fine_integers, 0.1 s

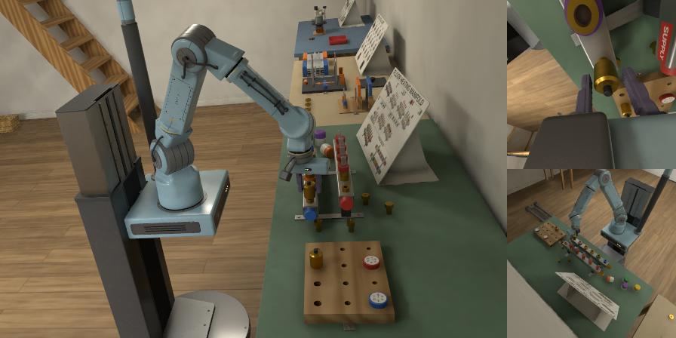R 471 -161 940, 0 1 -100, 98 -19 -1, 41. Base. Camera 538 -1337 1591, -15 89 -44, 99 11 -11
47106,-16073,93991,-24128,-19898,-96,4063,0,0,0

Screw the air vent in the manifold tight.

47159,-16897,93991,-18937,-24916,-168,4063,-1,-1,0
